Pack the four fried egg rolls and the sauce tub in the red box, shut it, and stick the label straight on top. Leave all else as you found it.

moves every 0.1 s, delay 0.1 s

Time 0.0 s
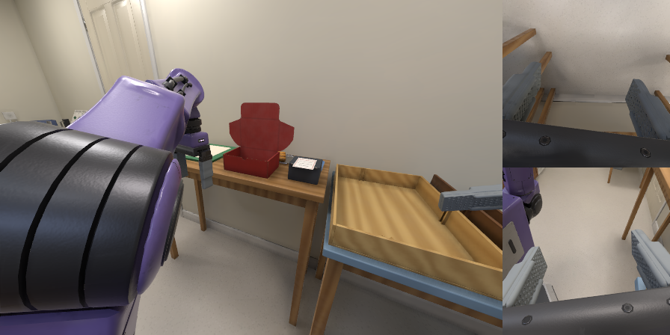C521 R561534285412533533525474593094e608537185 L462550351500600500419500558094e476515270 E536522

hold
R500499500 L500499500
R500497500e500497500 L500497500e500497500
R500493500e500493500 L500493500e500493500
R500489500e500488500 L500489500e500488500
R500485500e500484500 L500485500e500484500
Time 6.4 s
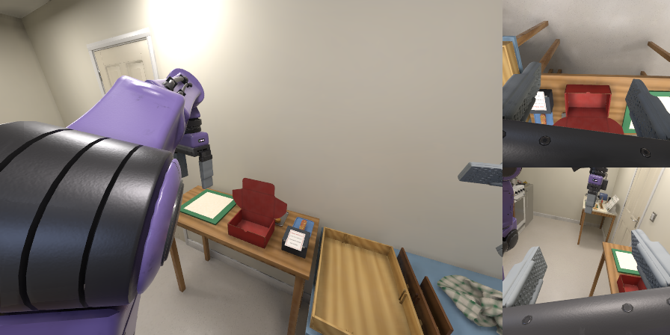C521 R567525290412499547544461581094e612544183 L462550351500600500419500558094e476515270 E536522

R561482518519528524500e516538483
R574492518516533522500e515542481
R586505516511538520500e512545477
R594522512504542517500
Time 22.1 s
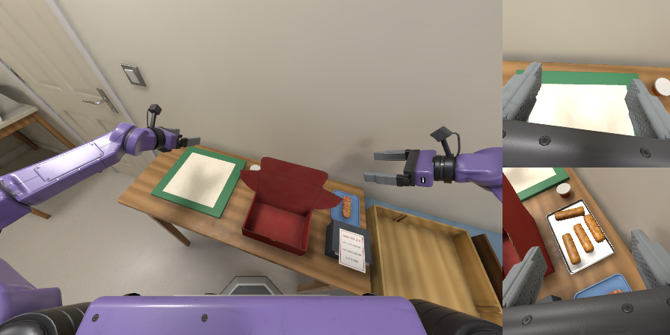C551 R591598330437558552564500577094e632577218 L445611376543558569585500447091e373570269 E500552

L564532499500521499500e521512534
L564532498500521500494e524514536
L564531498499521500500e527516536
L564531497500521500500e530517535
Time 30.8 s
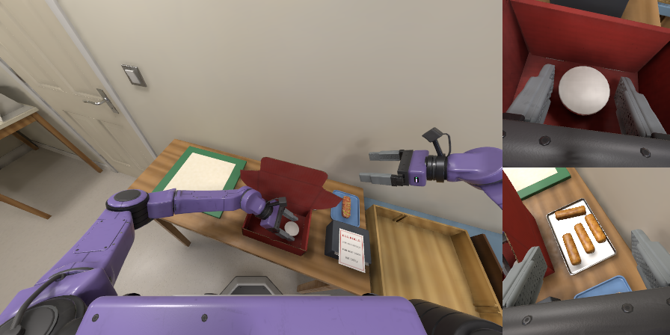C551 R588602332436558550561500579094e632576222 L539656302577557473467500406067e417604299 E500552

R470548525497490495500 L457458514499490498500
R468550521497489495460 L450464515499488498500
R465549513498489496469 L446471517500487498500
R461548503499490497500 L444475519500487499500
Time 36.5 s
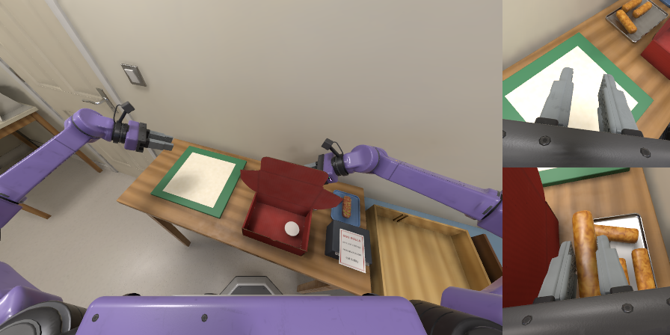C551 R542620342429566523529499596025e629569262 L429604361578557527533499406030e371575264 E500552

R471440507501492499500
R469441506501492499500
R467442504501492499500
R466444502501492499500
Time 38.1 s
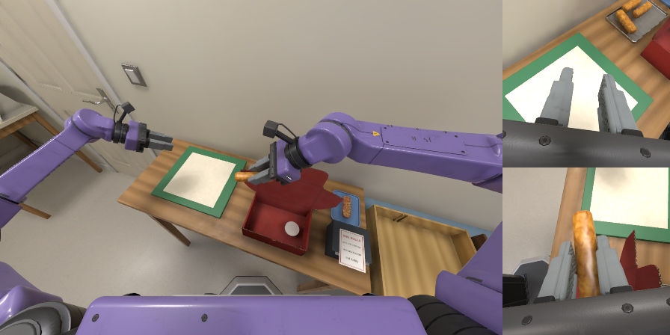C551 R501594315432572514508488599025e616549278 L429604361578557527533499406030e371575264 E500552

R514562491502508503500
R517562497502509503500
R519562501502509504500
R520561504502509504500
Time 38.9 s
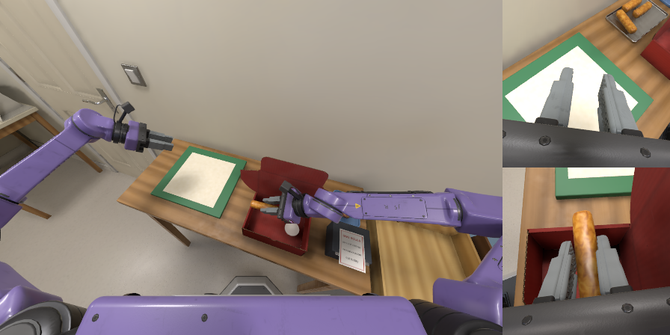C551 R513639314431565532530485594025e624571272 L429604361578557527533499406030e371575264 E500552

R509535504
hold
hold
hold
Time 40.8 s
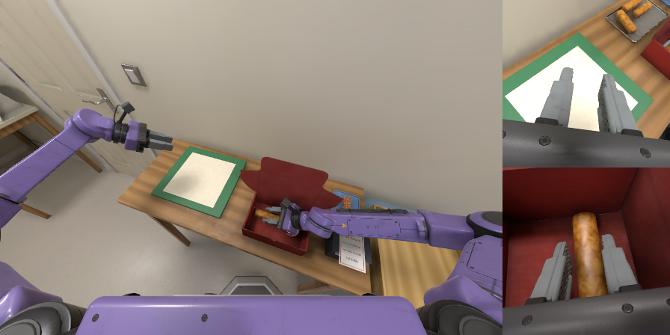C551 R514655316432563536534484593035e623581272 L429604361578557527533499406030e371575264 E500552

R479440499499498499500e496467512
R474438499499498499500e490467517 Le500500501
R471437500499498498500e486465520
R469437501498498499500
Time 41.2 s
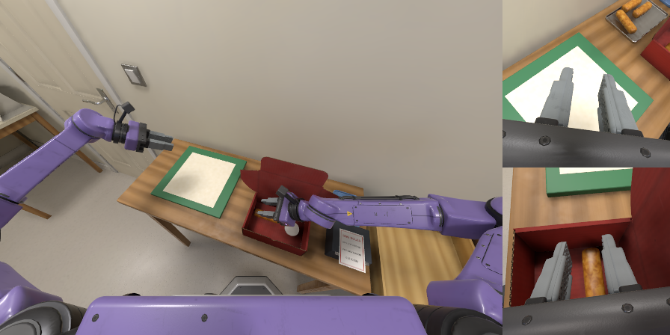C551 R509637316431564534532485593035e622573276 L429604361578557527533499406030e371575264 E500552

R469438502498498499500
R469438505
R470438509499499500500
R472438515498500500500
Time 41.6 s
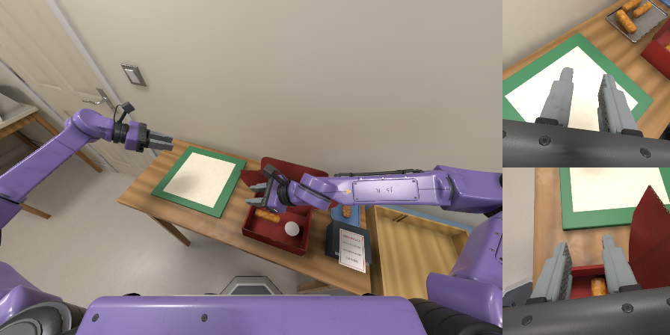C551 R497613317432566532530486594035e613556284 L429604361578557527533499406030e371575264 E500552

R476438521498501501500
R482441530498503502500
R490445538498505503503
R503455547498507503500
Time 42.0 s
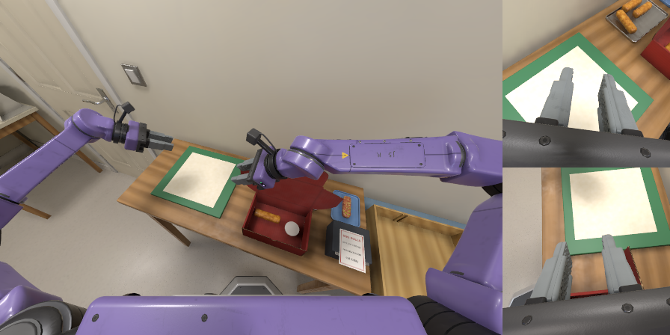C551 R489595323432566531532488594035e608548286 L429604361578557527533499406030e371575264 E500552

R516467553498507503500
R530486554497506502500
R541504550497505502503
R549522540496503501500
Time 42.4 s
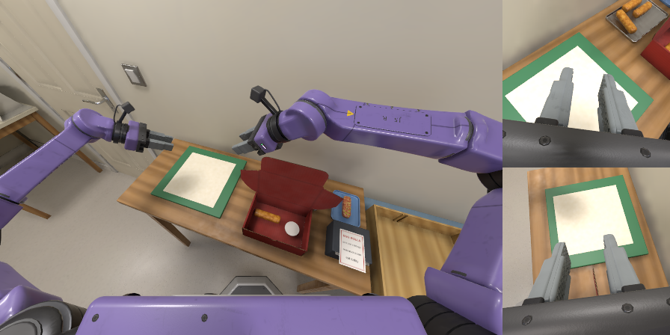C551 R493582340433565534539492592038e607547287 L429604361578557527533499406030e371575264 E500552

R552533530497501500500
R552541519497500499500
R551545512498499499500
R550548507498499500500
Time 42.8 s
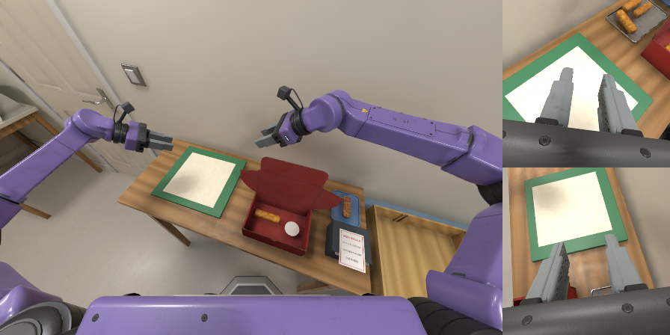C551 R510591352433566533541496591041e614556283 L429604361578557527533499406030e371575264 E500552

R549549503498498501500
R547551500
R546552497499498501500
R545553495500498501500
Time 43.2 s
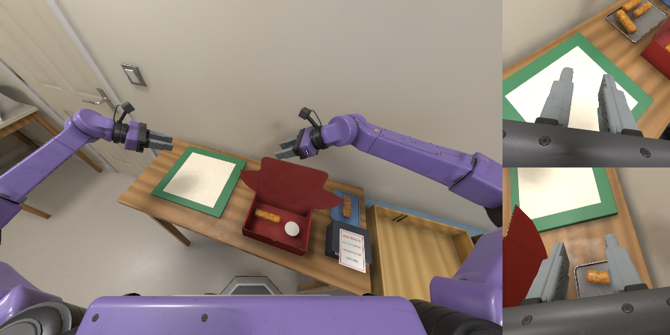C551 R527608354432567530539499592041e622565276 L429604361578557527533499406030e371575264 E500552

R544553493500498502500
R543553492500498502500
R541553492500498502500
R536551492
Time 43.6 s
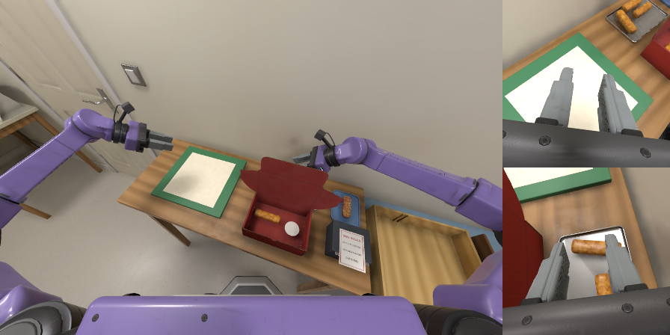C551 R544629351430565528537500593041e627574266 L429604361578557527533499406030e371575264 E500552

R529546494500499501500
R518531496
hold
R502504499
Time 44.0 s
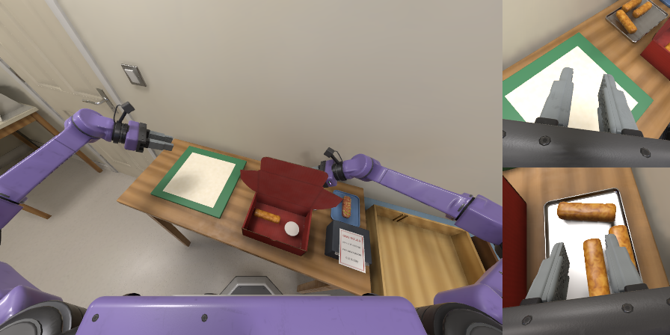C551 R554643349428564527536500593041e628578264 L429604361578557527533499406030e371575264 E500552

hold
hold
R498514500
R497527501
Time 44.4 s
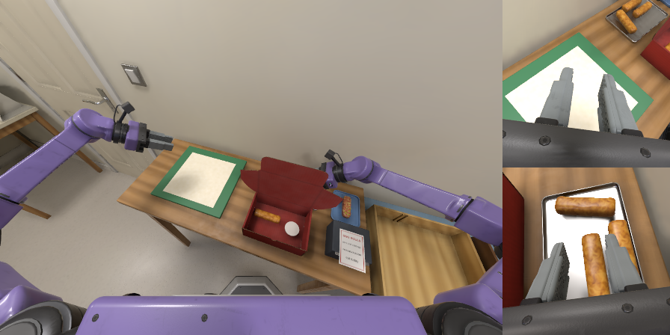C551 R554644349428564527536500593041e628578264 L429604361578557527533499406030e371575264 E500552

R496536501499499500500
R497534501500499500497
R497529501
R498523500
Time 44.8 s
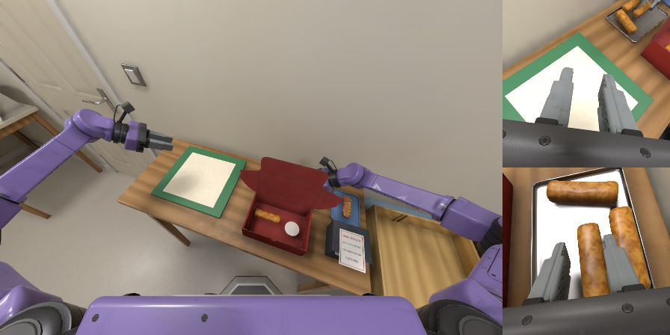C551 R553655349428564526535501594038e626581267 L429604361578557527533499406030e371575264 E500552

R499514500
hold
hold
R500500500500501499497
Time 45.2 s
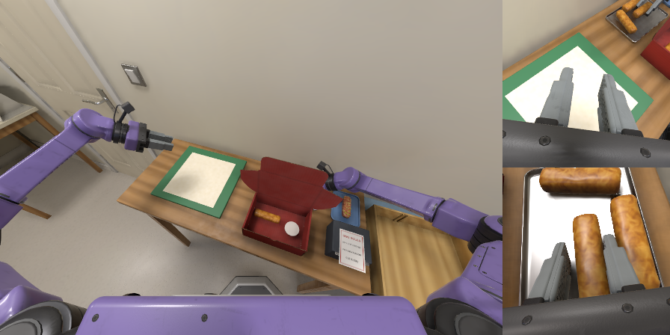C551 R552660349428564526535500594038e625584269 L429604361578557527533499406030e371575264 E500552

R500500500500501500496
hold
R500500500500500500497
hold
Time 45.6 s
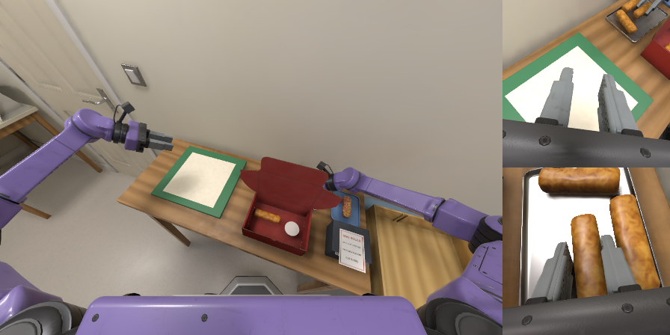C551 R552660350428564527536500593031e625584269 L429604361578557527533499406030e371575264 E500552

R500500500500500500497
hold
hold
R500500500500500500497
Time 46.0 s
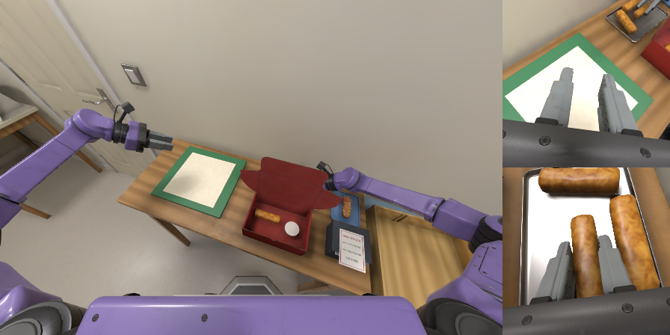C551 R552660350428564527536500593029e625584269 L429604361578557527533499406030e371575264 E500552

hold
hold
hold
R499486500
R497470500
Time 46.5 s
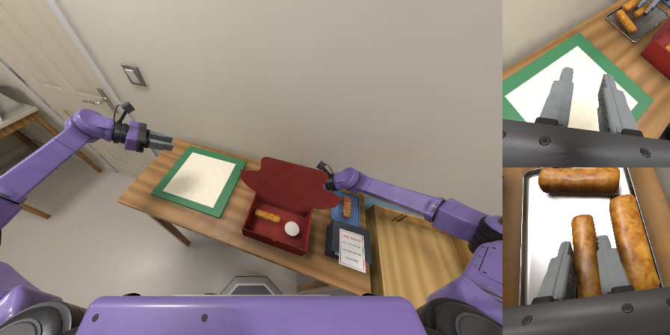C551 R552660350428564527535500593027e625584269 L429604361578557527533499406030e371575264 E500552

R493452500
R489443500
R485437499
R482435499499500501500
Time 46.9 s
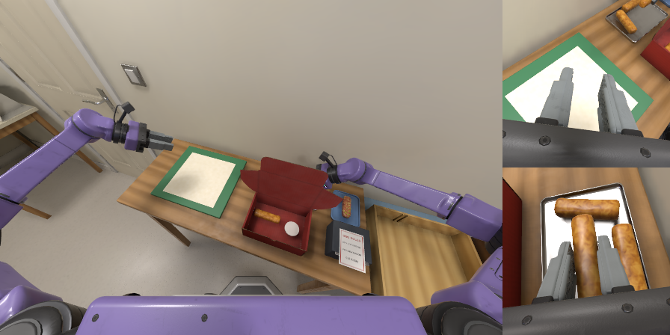C551 R550644350429564527536500593027e627579267 L429604361578557527533499406030e371575264 E500552

R479434498
R478435498
R477435496499499501500
R476436495
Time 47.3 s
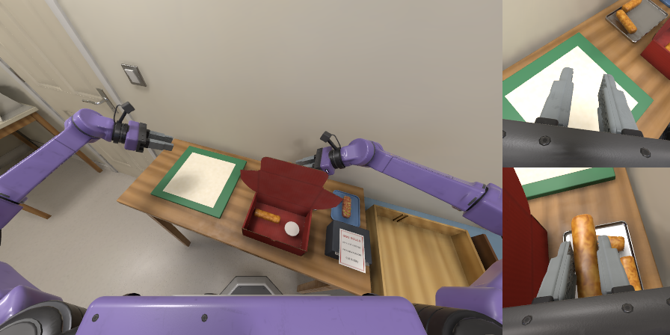C551 R543621349428564527536501593027e628572265 L429604361578557527533499406030e371575264 E500552

R475437492499499501500
R474438490499499501500
R472440485498498501500
R471441481498498501500
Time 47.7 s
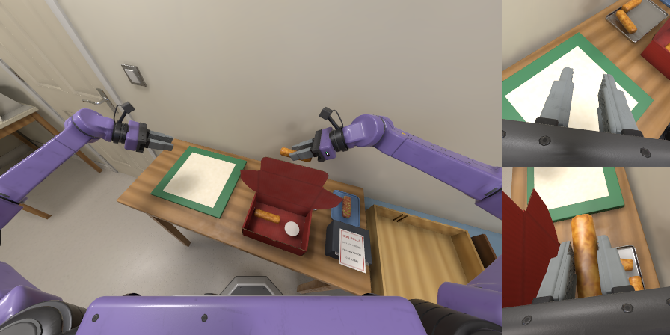C551 R534600346427564525535503594027e627566267 L429604361578557527533499406030e371575264 E500552

R469445474497497500500e493483508
R468450468497497499500e493485508
R466462459496497498500e494485506
R466475452495498498500
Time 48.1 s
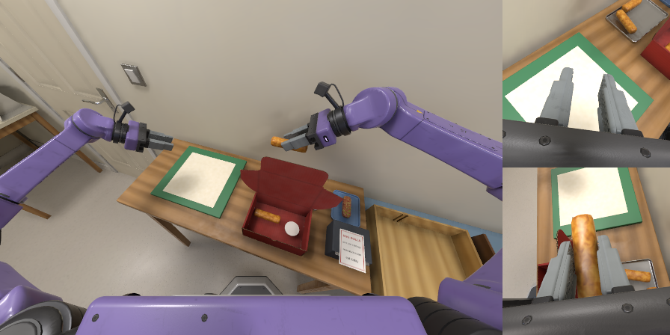C551 R522579335427565520532506595027e624558270 L429604361578557527533499406030e371575264 E500552

R468498448495499497500
R472518448495500497500
R478538455496501498500
R483551463497501499500
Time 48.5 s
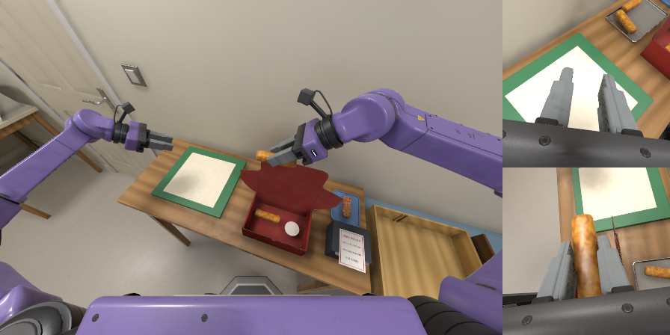C551 R512581320429569517532510594027e623556270 L429604361578557527533499406030e371575264 E500552

R489559473497501501500
R492563479
R495565485499501502500
R496566489499501502500
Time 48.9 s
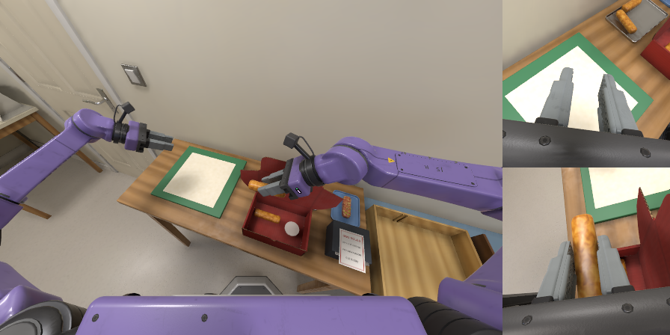C551 R508604310429568516533513593027e624562270 L429604361578557527533499406030e371575264 E500552

R498567492499501503500
R499567494500500503500
R500568496500500503500
R500567497500500503500
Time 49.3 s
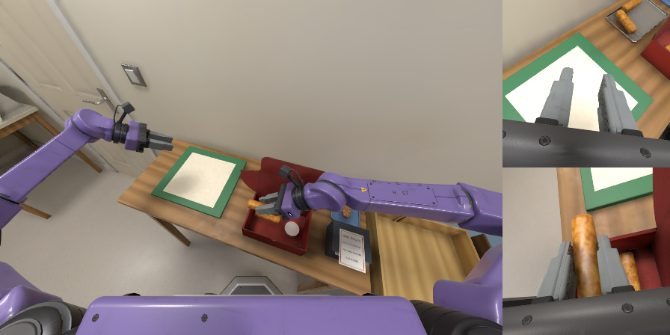C551 R507624308427566516533515593027e624567272 L429604361578557527533499406030e371575264 E500552

R501563498
R501556499500500502500
R501537500
R501519500
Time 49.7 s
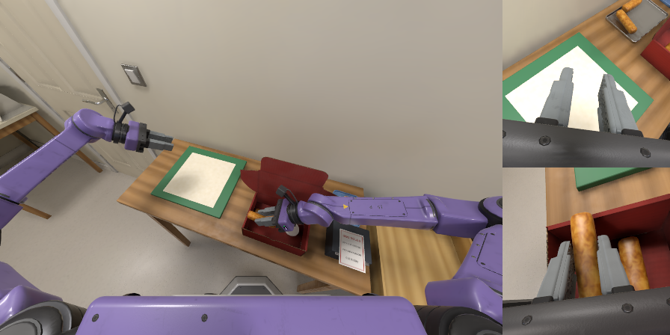C551 R507647307424564515532516593027e621577276 L429604361578557527533499406030e371575264 E500552

hold
hold
hold
R500513501500501499500
R500525502
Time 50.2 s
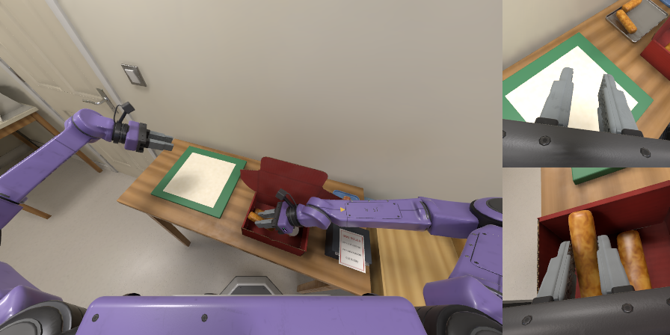C551 R507648307424564515532516593027e621579276 L429604361578557527533499406030e371575264 E500552

R500531501501501500500
R500526501
R501516500
R501509500500501500508
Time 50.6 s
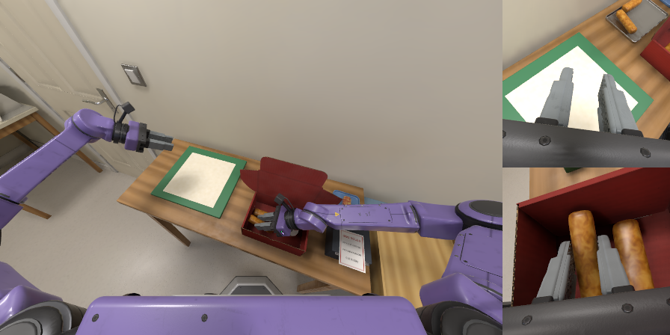C551 R507657308425564516533515593027e620583277 L429604361578557527533499406030e371575264 E500552

hold
hold
hold
hold
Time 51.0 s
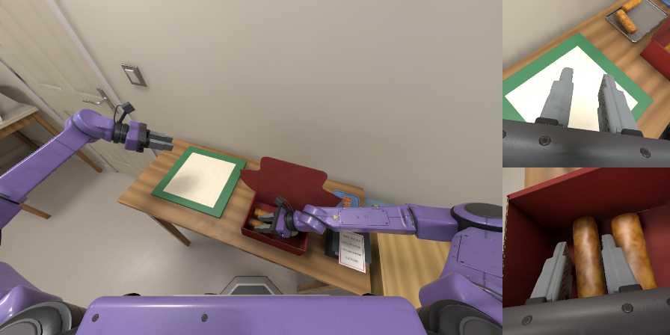C551 R507659308425564517534515593035e619585277 L429604361578557527533499406030e371575264 E500552

hold
R498483501e503494498
R495465502
R489447503501501500500
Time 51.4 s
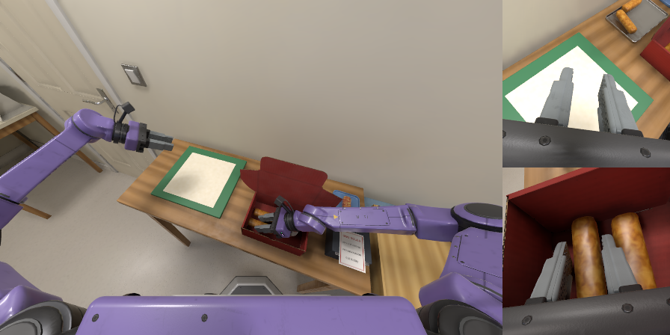C551 R507658308425564517534515593035e620585277 L429604361578557527533499406030e371575264 E500552

R485441504
R481438505501502500500
R480438507501502501500
R478438509502502501500
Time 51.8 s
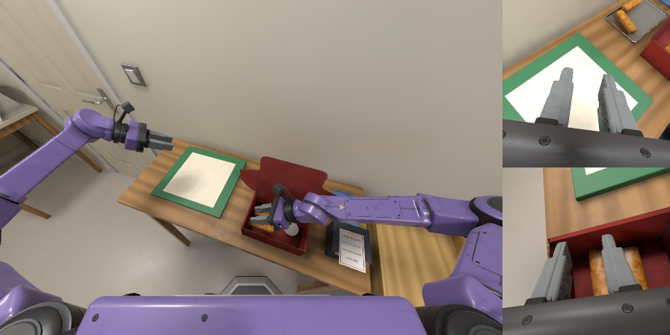C551 R502636310425564519536514592035e620575279 L429604361578557527533499406030e371575264 E500552

R478439511502502500500
R478439514503502500500e486475516
R478440516e483474516
R479440520503501500500e483475515
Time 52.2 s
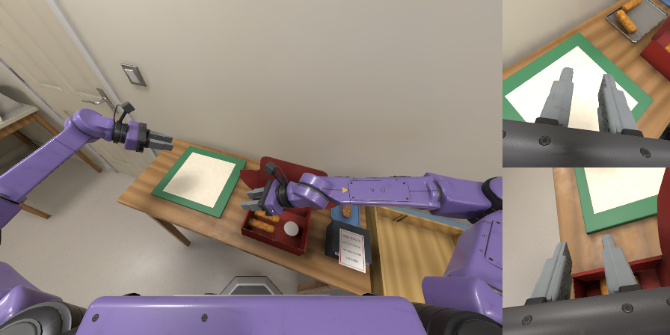C551 R494615314426563523538512592035e615566284 L429604361578557527533499406030e371575264 E500552

R480441523503500499500
R483443529504500498500
R487447534505499498503
R494453542506498498500
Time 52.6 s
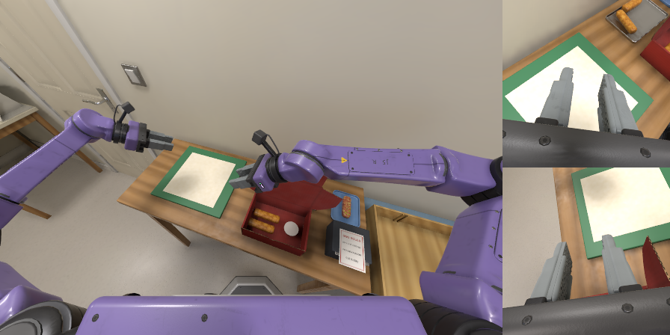C551 R488597321427563525539509592035e610559288 L429604361578557527533499406030e371575264 E500552

R503462549506497497504
R515477554507496497500
R527492554508496498503
R537509549508497500500
